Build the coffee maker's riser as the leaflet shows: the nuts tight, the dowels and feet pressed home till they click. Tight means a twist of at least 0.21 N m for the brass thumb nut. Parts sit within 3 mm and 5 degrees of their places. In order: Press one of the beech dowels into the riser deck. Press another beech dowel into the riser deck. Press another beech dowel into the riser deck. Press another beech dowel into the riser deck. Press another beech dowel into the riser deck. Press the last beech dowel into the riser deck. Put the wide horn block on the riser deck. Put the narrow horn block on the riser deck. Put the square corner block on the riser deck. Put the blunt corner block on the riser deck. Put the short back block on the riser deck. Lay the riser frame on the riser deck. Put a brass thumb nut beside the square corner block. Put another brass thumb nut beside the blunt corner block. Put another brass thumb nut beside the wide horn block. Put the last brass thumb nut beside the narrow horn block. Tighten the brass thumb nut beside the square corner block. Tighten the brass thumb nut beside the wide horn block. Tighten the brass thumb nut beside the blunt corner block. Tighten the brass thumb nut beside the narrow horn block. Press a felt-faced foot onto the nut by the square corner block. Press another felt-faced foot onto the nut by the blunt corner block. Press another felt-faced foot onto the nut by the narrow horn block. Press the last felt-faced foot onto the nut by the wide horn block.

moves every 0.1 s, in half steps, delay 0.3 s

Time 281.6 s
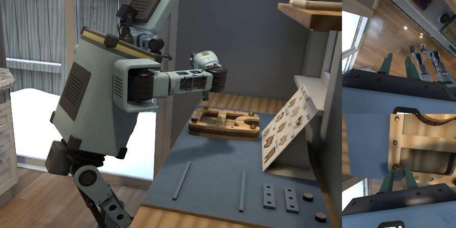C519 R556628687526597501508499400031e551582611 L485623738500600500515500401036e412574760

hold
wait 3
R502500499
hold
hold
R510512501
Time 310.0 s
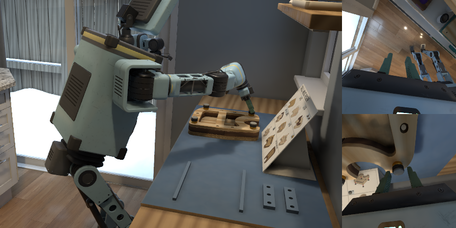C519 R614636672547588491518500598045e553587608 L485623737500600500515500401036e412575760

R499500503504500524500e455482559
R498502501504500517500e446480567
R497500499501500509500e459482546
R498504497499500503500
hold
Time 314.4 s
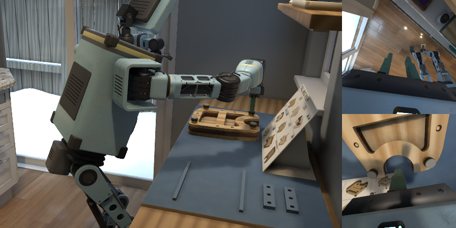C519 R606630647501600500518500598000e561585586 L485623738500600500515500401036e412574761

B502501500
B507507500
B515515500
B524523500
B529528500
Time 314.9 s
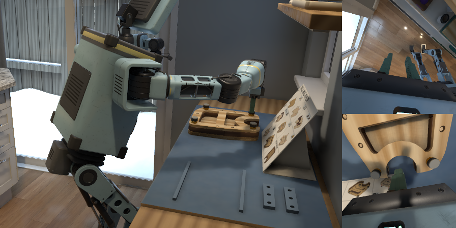C519 R606630646500600500518500598000e562585585 L485623738500600500515500401036e412574761

B530529499
B527526499
B521520500
B512512500
hold
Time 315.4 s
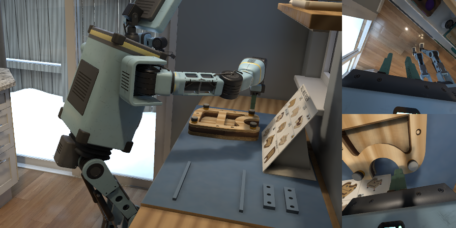C519 R611630663500600500518500598000e566585601 L490623756500600500515500401036e417574778

hold
hold
hold
hold
hold
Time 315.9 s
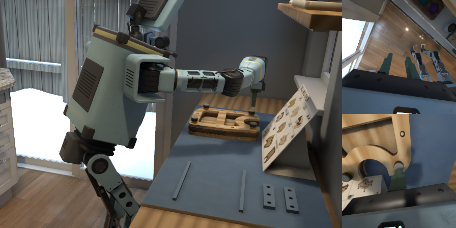C519 R613630671500600500518500598000e569585609 L492623763500600500514500401036e420574786

hold
hold
hold
hold
R499514503
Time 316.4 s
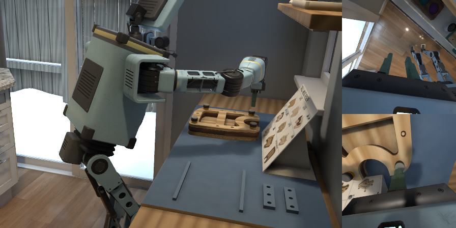C519 R613630671500600500518500598000e569585609 L492623763500600500514500401036e419574786

R501528504
R499536503
R499534503
R500532500
R500536500
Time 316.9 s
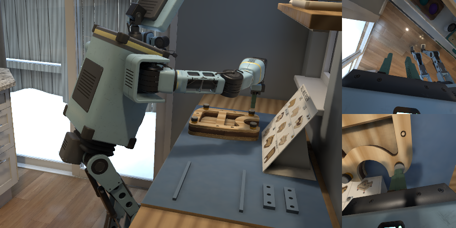C519 R613633671500600500518500598000e568586609 L492623763500600500514500401036e419574786

R500538500
R500538500
hold
hold
hold
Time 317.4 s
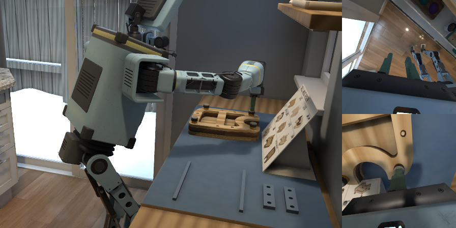C519 R613636671501600501519499598000e568588609 L492623763500600500514500401036e419574786

R501526502
R501514502
R501500502
R500490500500500500540
R500488500500500500540
R500492500500500500540
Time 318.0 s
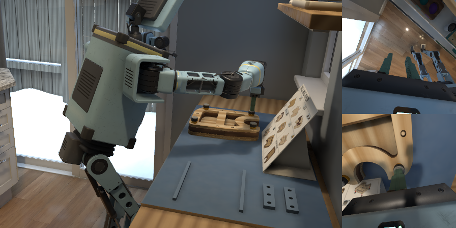C519 R613636671500600500518500598000e568588610 L492623763500600500514500401036e420574786

R500500500500500500531
hold
R500502500
hold
hold
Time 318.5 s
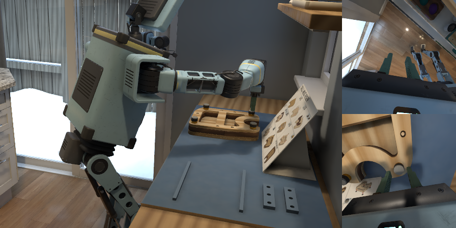C519 R613634672500600499518500598045e568587610 L492623763500600500514500401036e419574786

R500500500
hold
R500502500
R500510500
R500520500
R500524500
R500522500
R500514500
hold
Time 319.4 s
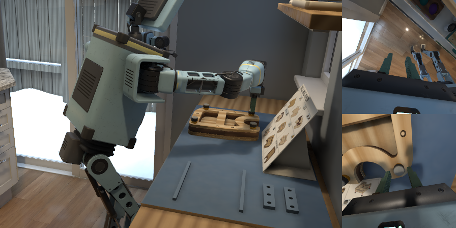C519 R613636672500600499518501598045e568588610 L492623763500600500514500401036e419574786

hold
R500500500501500502460
R500500500501500502460
R500500500500500500460
R500502500500500500490
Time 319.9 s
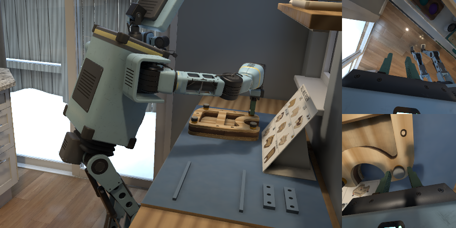C519 R613639672500600500518500598045e568589610 L492623763500600500514500401036e419574786

R500502500500500500490
R500502500500500500490
R500500500
R500498500
R500496500
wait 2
R500498500500500500519
R500500500
hold
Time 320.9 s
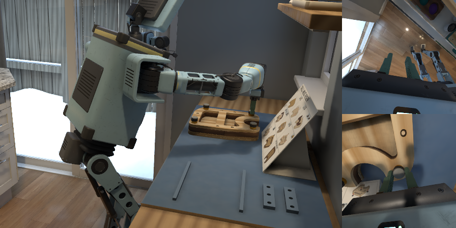C519 R613639672499600500519500598031e568589610 L492623763500600500514500401036e419574786

R500502500
R500488500
R497472495
R481458474
R462452451
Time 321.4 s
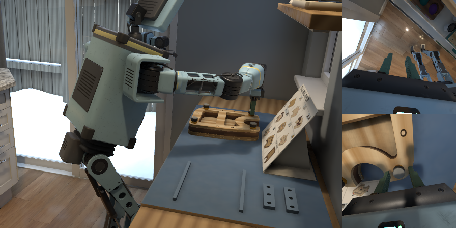C519 R613639672499600500519500598050e568589610 L492623763500600500514500401036e419574786

R447462427
R434480412
R428488402
R425486401
R423488398
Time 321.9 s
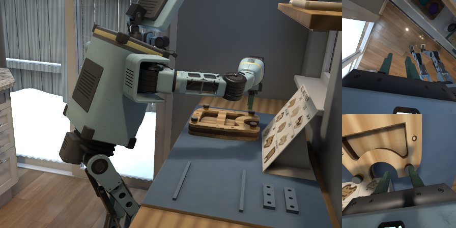C519 R606629662500600500518500598050e570587596 L492623763500600500514500401036e419574786

R423488398
R427488404
R434488414
R451492437
R469496461
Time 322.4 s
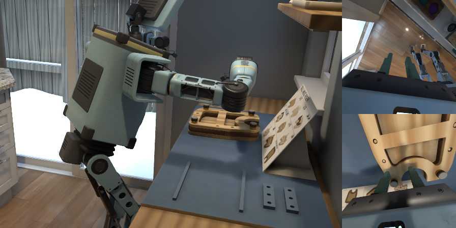C519 R586625636501600500519499598050e565588564 L492623763500600500514500401036e419574786

R485498481
R496500493
hold
hold
hold
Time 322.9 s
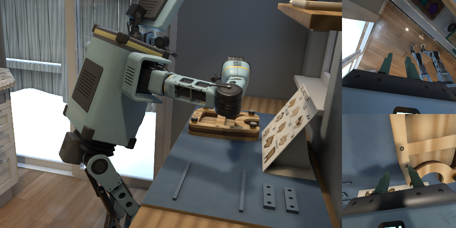C519 R575623621500600500519500598050e557586549 L492623763500600500514500401036e419574786

hold
R491494487500500500540
R480486466
R462476436
R449468412
R441464400
R443464403
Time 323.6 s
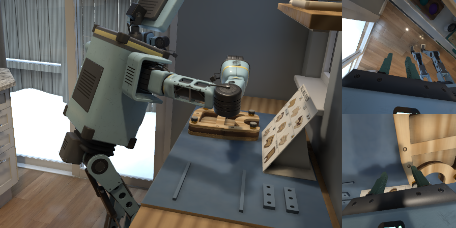C519 R573622618500600500519500598073e555586545 L492623763500600500514500401036e419574786

R457472428
R473484456
R488494482
R497498495
hold
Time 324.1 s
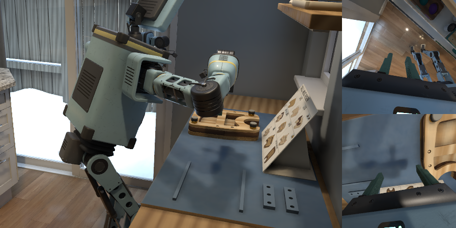C519 R559613594501600501519499598090e534579524 L492623763500600500514500401036e419574786

hold
hold
hold
R502500499
hold
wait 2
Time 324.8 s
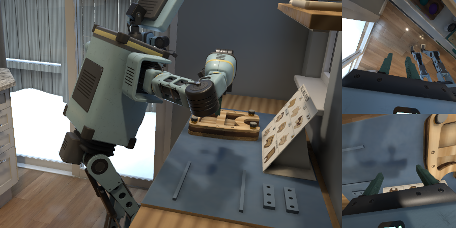C519 R557612592500600500519500598090e531578523 L492623763500600500514500401036e419574786

hold
hold
hold
hold
hold
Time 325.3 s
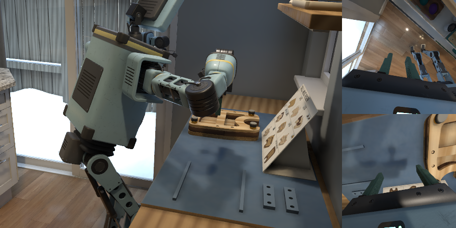C519 R557612592500600500519500598090e531578522 L492623763500600500514500401036e419574786

hold
hold
hold
hold
hold
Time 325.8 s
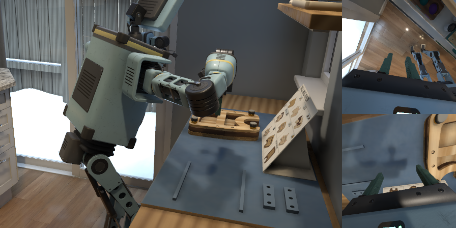C519 R557612592500600500519500598090e531578523 L492623763500600500514500401036e419574786

done
